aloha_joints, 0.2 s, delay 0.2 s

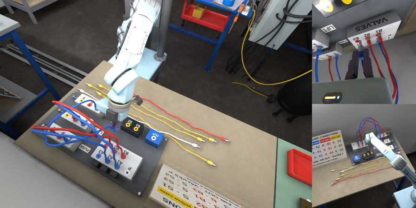R joints -52 41 -40 71 6 61 3, 650 313 140, 42 6 -90, 6 99 10, 12. Torso joints 412. Camera 833 500 665, -54 -17 -82, -43 90 9
[-0.905, 0.714, -0.701, 1.232, 0.112, 1.064, 0.052, 0.16, 0.412]

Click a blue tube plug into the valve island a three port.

[-0.819, 0.795, -0.672, 1.181, 0.158, 0.831, 0.007, 0.10, 0.412]
